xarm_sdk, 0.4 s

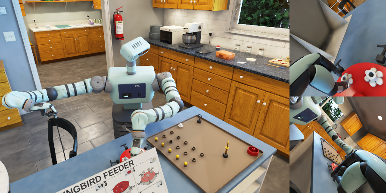R 481 -411 201, 0 43 -90, -1 90 43, 0, tips 18 37 67, 15 40 105, 5 37 63. L 690 -12 60, 2 -1 -100, -98 17 -2, 8, tips 13 -25 104, 13 -53 105, 6 -38 52. Base. Camera 1383 -22 752, -89 8 -45, 9 100 -1
right.set_servo_cartesian([481.0, -411.1, 200.6, 154.8, -0.1, -179.6])
right.set_gripper_position(0)
right.move_thumb(17.6, 36.9, 67.5)
right.move_index(14.8, 40.2, 104.6)
right.move_middle(4.9, 36.6, 62.9)
left.set_servo_cartesian([689.7, -12.1, 59.9, -178.7, -0.4, -100.0])
left.set_gripper_position(81)
left.move_thumb(13.1, -25.0, 104.0)
left.move_index(13.1, -52.7, 105.4)
left.move_middle(5.8, -37.7, 52.3)
base.move(0.0, 0.0, 0.0)

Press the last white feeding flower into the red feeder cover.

right.set_servo_cartesian([480.7, -411.5, 200.5, 154.8, -0.1, -179.6])
right.move_thumb(18.2, 37.2, 67.2)
right.move_index(14.8, 40.0, 104.5)
right.move_middle(4.9, 36.6, 62.8)
left.set_servo_cartesian([655.8, 30.2, 85.3, -179.1, -0.4, -109.8])
left.set_gripper_position(158)
left.move_thumb(13.1, -20.3, 104.0)
left.move_index(13.1, -59.3, 105.4)
left.move_middle(5.8, -35.4, 58.9)
